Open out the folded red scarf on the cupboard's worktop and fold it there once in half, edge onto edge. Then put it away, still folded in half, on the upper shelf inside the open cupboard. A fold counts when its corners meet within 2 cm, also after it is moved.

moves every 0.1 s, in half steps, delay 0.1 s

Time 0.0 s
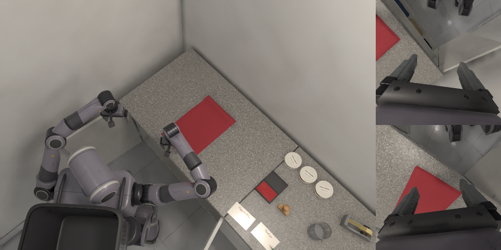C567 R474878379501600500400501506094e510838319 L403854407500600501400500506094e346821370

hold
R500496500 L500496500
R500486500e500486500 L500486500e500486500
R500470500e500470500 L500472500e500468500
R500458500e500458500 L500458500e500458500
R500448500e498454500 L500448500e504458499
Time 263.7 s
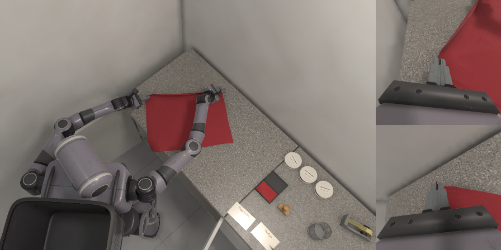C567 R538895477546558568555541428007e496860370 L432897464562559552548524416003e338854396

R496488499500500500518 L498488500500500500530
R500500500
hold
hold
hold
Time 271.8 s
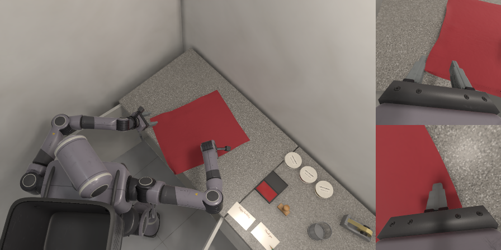C567 R530908383521595524519520404000e518832302 L443889425557568546555510417056e340845397

R566504484501496496500
R564504483501496496500
R552504485
R528504491
hold
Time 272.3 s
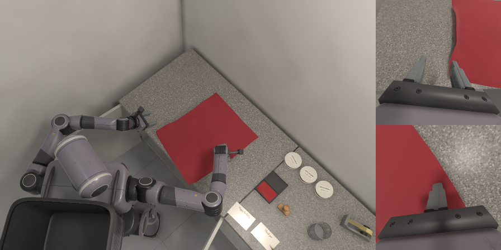C567 R545908379523594525522520405000e517830300 L443889425557568546555510417056e340845397

hold
hold
R504504503
R516504511
R523504518
R516504513
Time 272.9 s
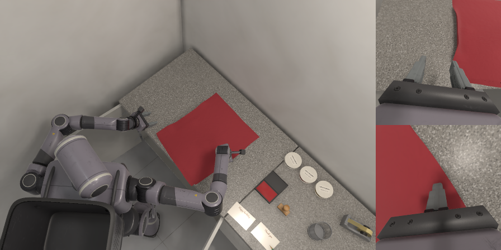C567 R549908380524594525522520405000e518831302 L443889425557568546555510417056e340845397

R505504505
hold
hold
R485466493500504500510
R464434483499508504500
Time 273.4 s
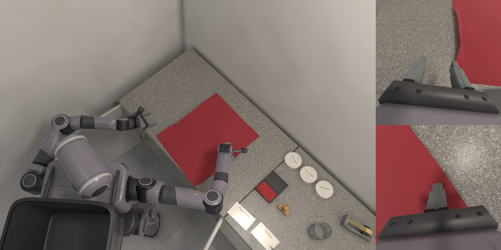C567 R549908380524594525522519404000e518832302 L443889425557568546555510417056e340845397

R441438469500524510500
R424466458499540518516
R421484455498548520500
R421490455496550520507
R419494455494550519500
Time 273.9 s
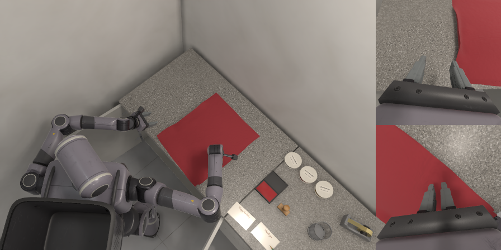C567 R530896370517597517485519403021e513823292 L443889425557568546555510417056e340845397

R417498454492550519504
R415506452493550517500
R415514452493550515504
R415522452491550515500e492494488
R419526455492548513500
